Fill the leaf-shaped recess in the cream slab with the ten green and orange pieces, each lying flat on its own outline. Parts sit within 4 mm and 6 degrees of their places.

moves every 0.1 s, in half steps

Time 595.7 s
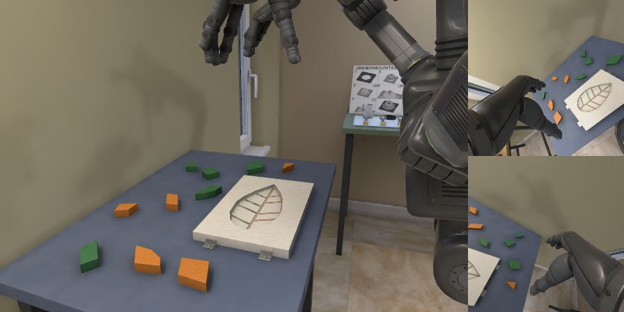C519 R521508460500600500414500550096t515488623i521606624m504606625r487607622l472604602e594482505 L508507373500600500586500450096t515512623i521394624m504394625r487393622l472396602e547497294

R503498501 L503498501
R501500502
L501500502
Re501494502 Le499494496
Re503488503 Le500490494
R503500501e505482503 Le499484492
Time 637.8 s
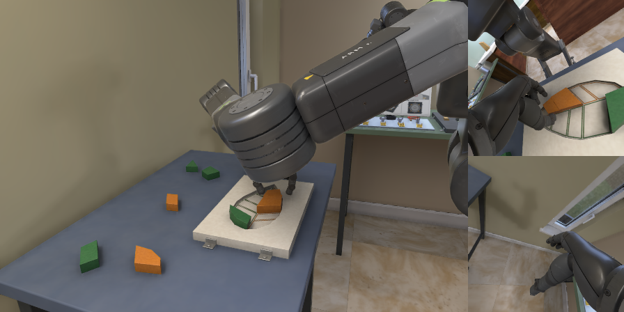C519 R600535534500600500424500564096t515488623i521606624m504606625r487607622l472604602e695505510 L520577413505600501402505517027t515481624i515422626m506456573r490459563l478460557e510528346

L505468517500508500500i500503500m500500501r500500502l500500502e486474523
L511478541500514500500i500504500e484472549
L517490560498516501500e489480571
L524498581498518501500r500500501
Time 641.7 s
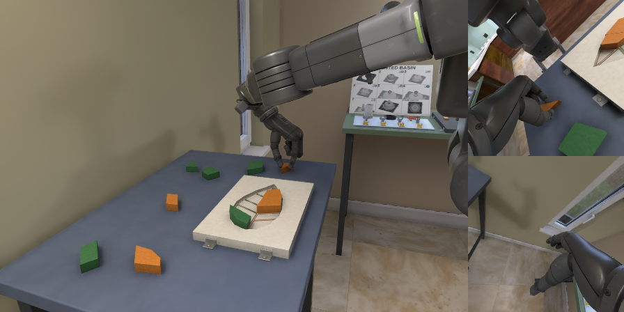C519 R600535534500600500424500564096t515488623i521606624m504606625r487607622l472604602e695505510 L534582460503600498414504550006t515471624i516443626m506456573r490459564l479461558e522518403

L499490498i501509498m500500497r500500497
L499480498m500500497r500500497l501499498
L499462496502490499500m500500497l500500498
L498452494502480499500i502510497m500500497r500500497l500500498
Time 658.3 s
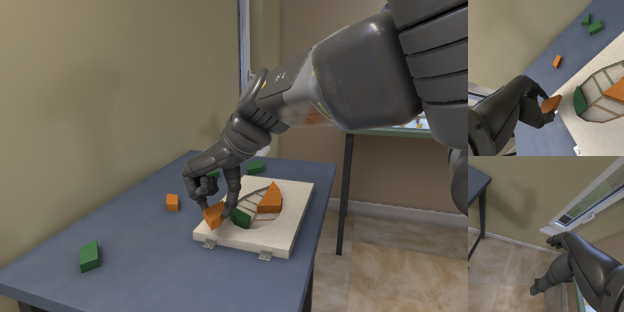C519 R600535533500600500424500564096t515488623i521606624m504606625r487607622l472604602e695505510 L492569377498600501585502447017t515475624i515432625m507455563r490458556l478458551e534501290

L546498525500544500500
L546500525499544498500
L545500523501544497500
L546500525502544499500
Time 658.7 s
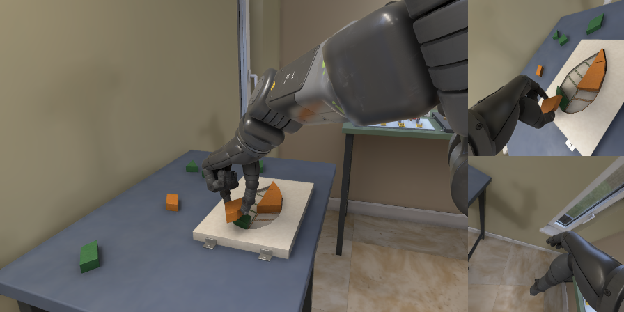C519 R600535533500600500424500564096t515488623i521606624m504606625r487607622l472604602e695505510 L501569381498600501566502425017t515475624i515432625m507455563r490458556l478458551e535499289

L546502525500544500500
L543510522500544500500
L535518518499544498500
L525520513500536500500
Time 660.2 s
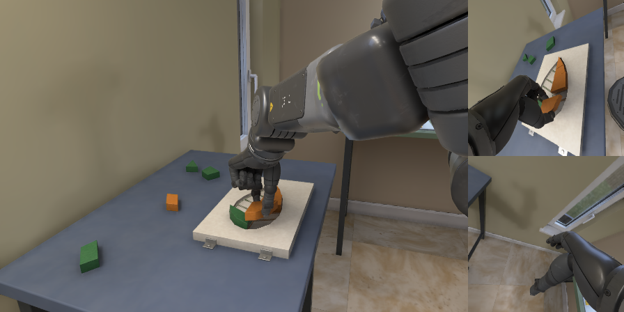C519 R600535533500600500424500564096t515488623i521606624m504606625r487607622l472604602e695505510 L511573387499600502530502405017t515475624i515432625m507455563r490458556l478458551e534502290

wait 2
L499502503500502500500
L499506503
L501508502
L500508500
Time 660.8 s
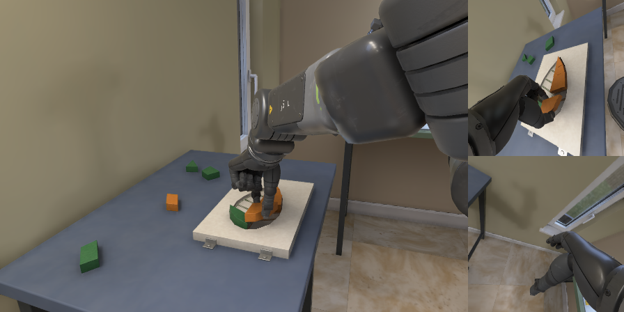C519 R600535533500600500424500564096t515488623i521606624m504606625r487607622l472604602e695505510 L511574387498600502529502404017t515475624i515432625m507455563r490458556l478458551e533502290

L500510500503500501500
L498510501
L498512501
L498510501
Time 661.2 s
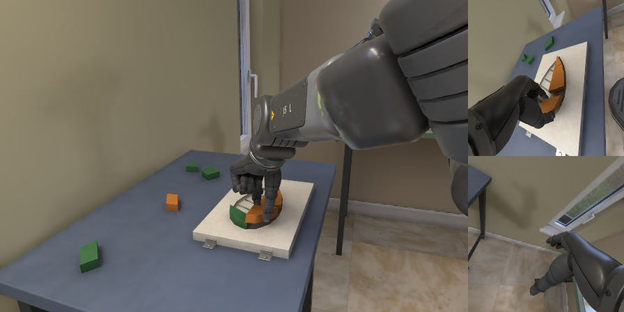C519 R600535533500600500424500564096t515488623i521606624m504606625r487607622l472604602e695505510 L511576387498600503529504404017t515475624i515432625m507455563r490458556l478458551e533503290

L498512501
L496514499
L495514497
L495516497497500499500
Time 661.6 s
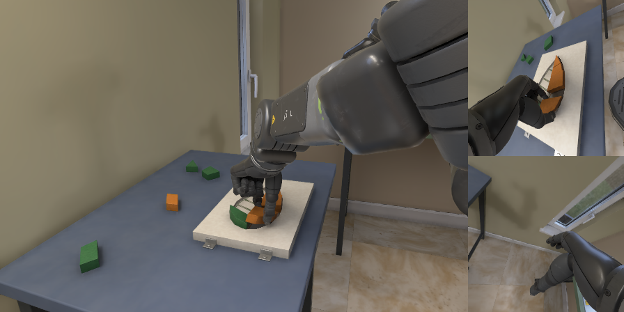C519 R600535533500600500424500564096t515488623i521606624m504606625r487607622l472604602e695505510 L512577387497600504529504404017t516476624i515433625m507455563r490458556l478458551e533503290

L496498499499500498500
hold
L496498499500500500500
hold
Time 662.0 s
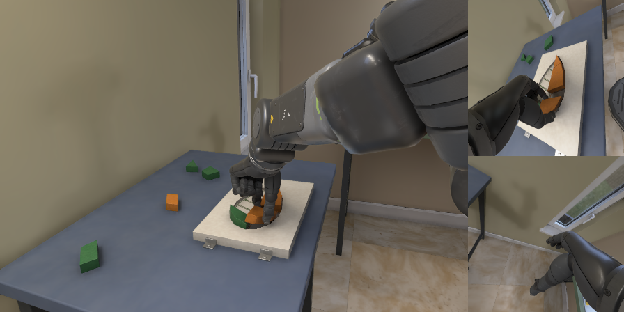C519 R600535534500600500424500564096t515488623i521606624m504606625r487607622l472604602e695505510 L511577387498600503529504404017t516476624i515433625m507455563r490458556l478458551e533503290

hold
hold
L498494501497500499500
L496488501
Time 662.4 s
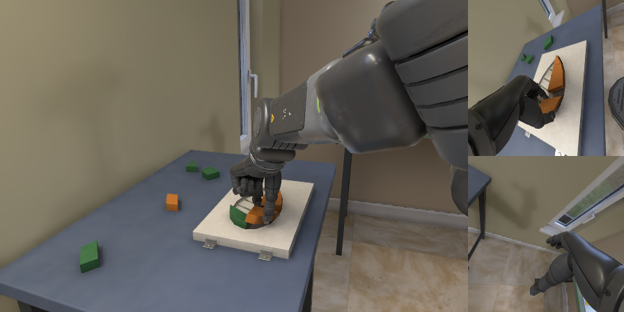C519 R600535533500600500424500564096t515488623i521606624m504606625r487607622l472604602e695505510 L511577387498600502529503404017t515476624i515433625m507455563r490458556l478458551e533503290

L496482501
L498482501
hold
hold
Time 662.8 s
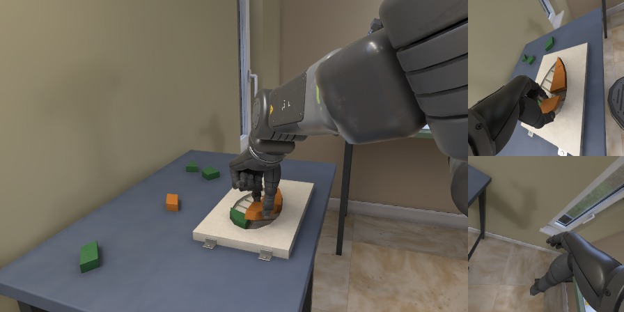C519 R600535533500600500424500564096t515488623i521606624m504606625r487607622l472604602e695505510 L511574387498600502529503404017t515476624i515433625m507455563r490458556l478458551e533502290

hold
hold
L496500501496498495500
L496502501493494485500
L494504502493494483500
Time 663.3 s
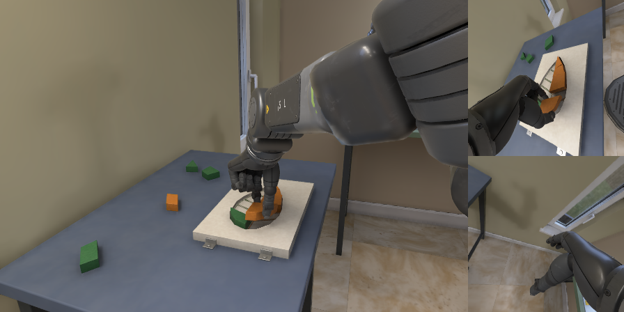C519 R600535533500600500424500564096t515488623i521606624m504606625r487607622l472604602e695505510 L511574387503600499531499405017t515476624i515433625m507455563r490458556l478458551e533503291

L496506501494496489500
L498510501
L500512500
L500512500
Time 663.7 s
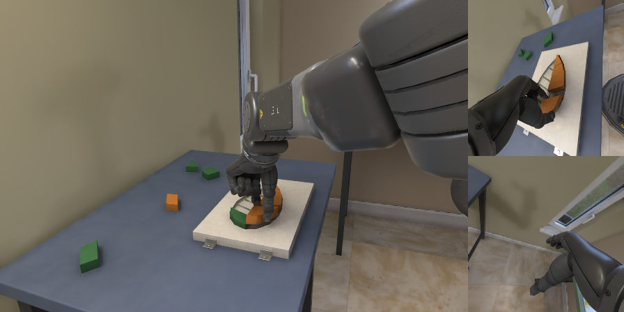C519 R600535533500600500424500564096t515488623i521606624m504606625r487607622l472604602e695505510 L511576387506600498532496405017t515476624i515433625m507455563r490458556l478458551e532505292

L498510501
L498512501
L497512499
L497510499
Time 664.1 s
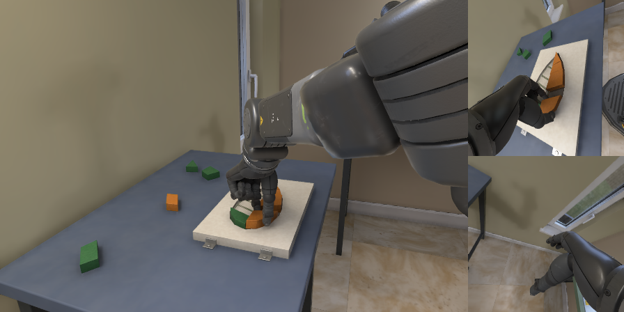C519 R600535533500600500424500564096t515488623i521606624m504606625r487607622l472604602e695505510 L511579387506600498532496405017t515476624i515433625m507455563r490458556l478458551e532506292

hold
hold
hold
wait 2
L500500500499500498500t500495499i501505499
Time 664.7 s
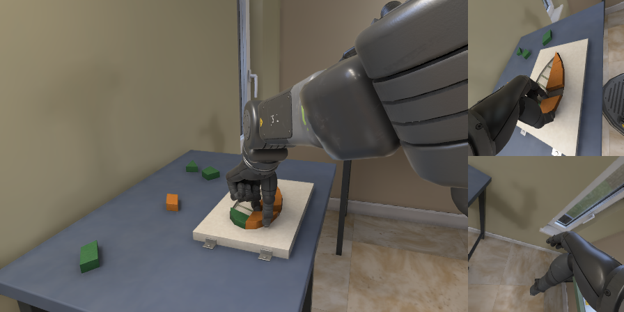C519 R600535534500600500424500564096t515488623i521606624m504606625r487607622l472604602e695505510 L511579387506600498532496405017t515475624i515432625m507455563r490458556l478458551e532506292

Lt500501500i500501500
L498500501i500499500
Lt500502500i500498500
Lt500502500i500498500
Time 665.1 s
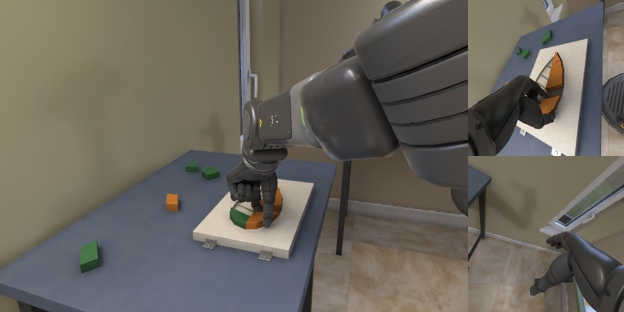C519 R600535533500600500424500564096t515488623i521606624m504606625r487607622l472604602e695505510 L511579387507600498532496405019t515477624i515431626m507455563r490458556l478458551e531506293

Lt500503500i500497500
Lt501504500i500495500m500501504r500500503l500501503
Lm500502507r500501504
Lm500502508r501503505l501502506
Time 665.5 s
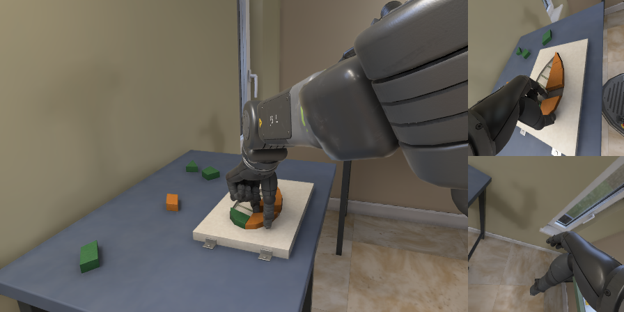C519 R600535533500600500424500564096t515488623i521606624m504606625r487607622l472604602e695505510 L511579387507600498532496405024t515480624i515427626m507456565r490458558l478459552e531506293

Lt500501500m500500506r500501506l501501503
L498492501m500499504l500500503
L498480501m500499503r500499503l500500502
L494470500500494500500r500500502
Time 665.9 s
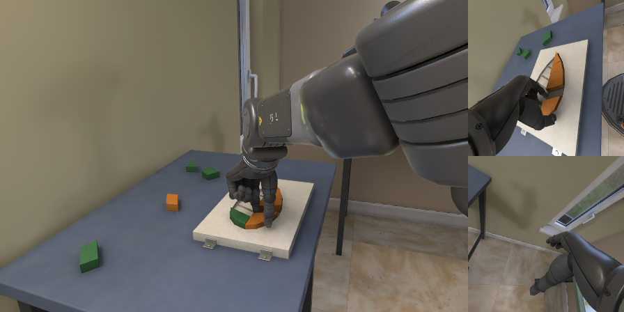C519 R600535533500600500424500564096t515488623i521606624m504606625r487607622l472604602e695505510 L511578387507600498532496405026t515482624i515425626m507456573r490460564l478460557e532506292

L489468497501486502500
L477474493501474502500r500500501l501500501
L463486489501464502500r500500501
L445494484501456502500
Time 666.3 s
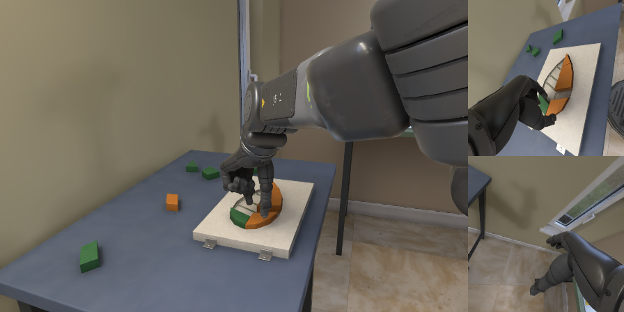C519 R600535533500600500424500564096t515488623i521606624m504606625r487607622l472604602e695505510 L508573386506600499545496411026t515482624i515425626m507456574r490460566l479460558e532503291

L429500481501454502500l500501501
L419500478501454502500
L417500476501454502500
L419498478501454504500
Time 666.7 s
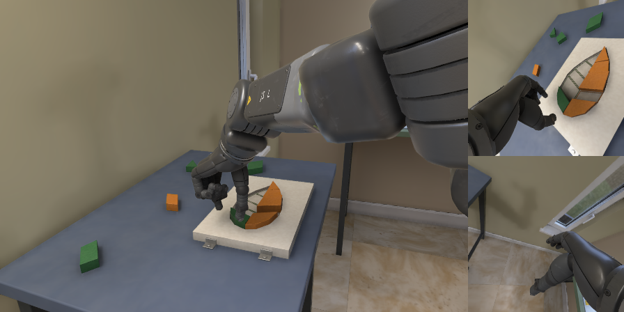C519 R600535533500600500424500564096t515488623i521606624m504606625r487607622l472604602e695505510 L494573382505600501569497428026t515482624i515425626m507456574r490460566l478461559e532504291

L419500478501454504500
L420500479499454504500
L419500478499454503500
L419500478499454503500
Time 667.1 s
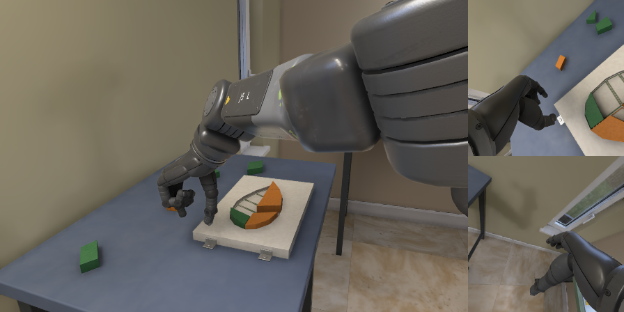C519 R600535533500600500424500564096t515488623i521606624m504606625r487607622l472604602e695505510 L479573378503600502587499452026t515482624i515425626m507456574r490460566l478461559e530507294

L419498478499456503500
L419500478499456503500
L419500478499454503500
L419500478499454504500
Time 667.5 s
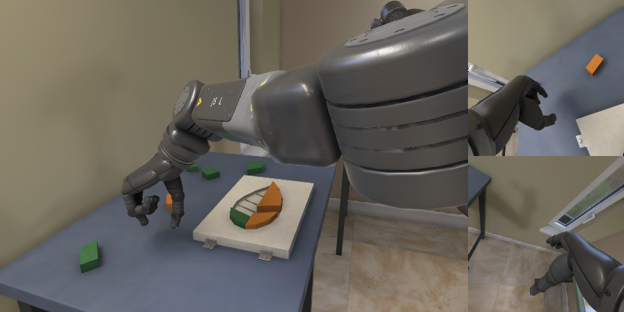C519 R600535533500600500424500564096t515488623i521606624m504606625r487607622l472604602e695505510 L464573373501600503598500479026t515482624i515425626m507456574r490460566l478461559e527512299

L420498479499454503500e474524538
L419500478497454503500e470524545
L419502478497454503500e470524550
L426508480497454503500
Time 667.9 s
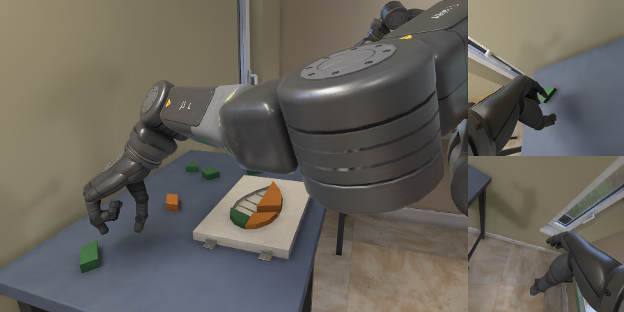C519 R600535533500600500424500564096t515488623i521606624m504606625r487607622l472604602e695505510 L449573369499600501600501508026t515482624i515425626m507456574r490460566l478461559e521517307

L433514481499454503500
L447518485499458503500
L461520489499466503500
L477514493498478501500
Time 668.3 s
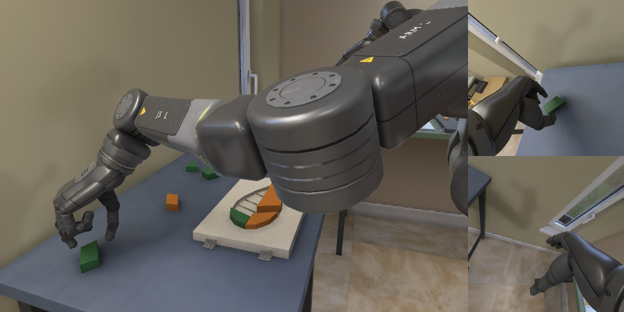C519 R600535534500600500424500564096t515488623i521606624m504606625r487607622l472604602e695505510 L438576366498600500594502535026t515482624i515425626m507456574r490460566l478461559e517522316

L489506497498488501500
hold
hold
hold
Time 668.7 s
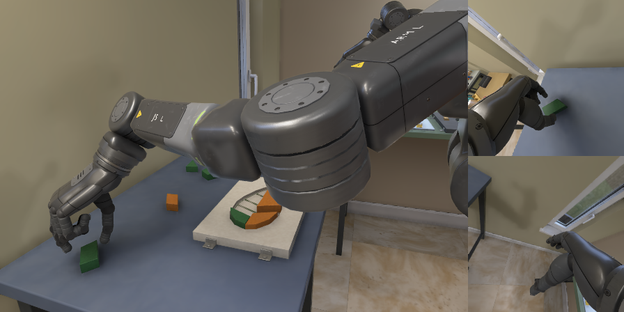C519 R600535534500600500424500564096t515488623i521606624m504606625r487607622l472604602e695505510 L437577366497600499592503540026t515482624i515425626m507456574r490460566l478461559e516523319

hold
L499500498
L501500497
hold
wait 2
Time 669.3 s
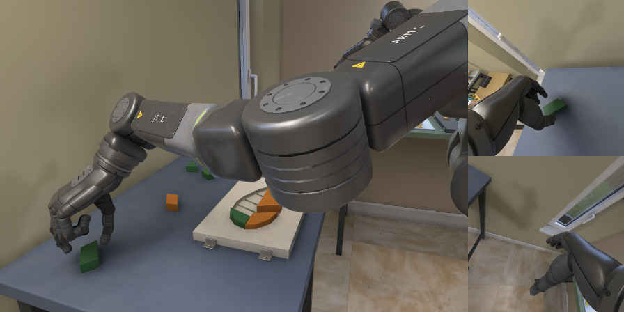C519 R600535534500600500424500564096t515488623i521606624m504606625r487607622l472604602e695505510 L437577365497600499592503540026t515482624i515425626m507456574r490460566l478461559e516523318

L500510500t500497500i500503500
L500520500t500495500i500506500
L502526499498500501500
L500520500t500496500i500506500
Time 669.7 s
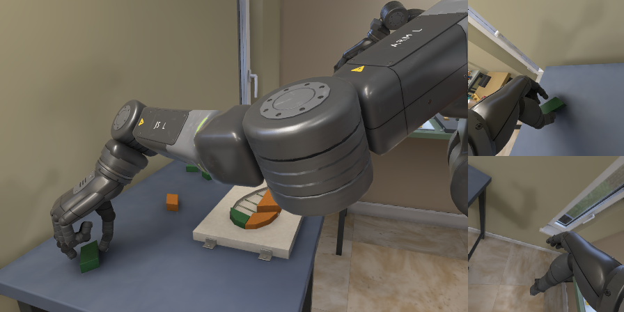C519 R600535534500600500424500564096t515488623i521606624m504606625r487607622l472604602e695505510 L437581365497600499592503540019t515477624i515430626m507456574r490460566l478461559e517524319

L500514500t500496500i500506500
Li500506500
Lt499496500i500506500
Lt499496500
Lt500498500i500505499
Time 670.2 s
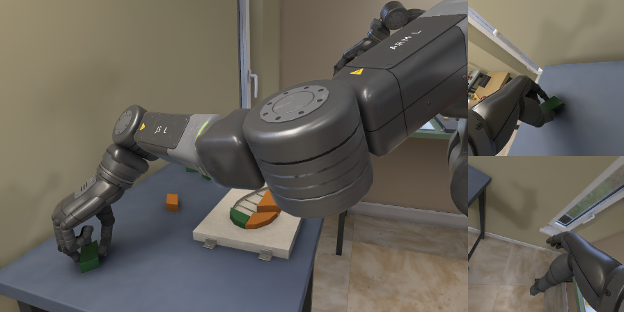C519 R600535534500600500424500564096t515488623i521606624m504606625r487607622l472604602e695505510 L437582365497600499592503540013t515474625i515435626m507456574r490460566l478461559e517525319

L500498500t501494498i501509497m500500498r500500498l500500498
L500490500t501490497i502512496m500500497r500500497l501500497
L500480500500502500500i502510497m500500497
L503462501500510500500t501487497i502510497m500500497r500500497l501499497
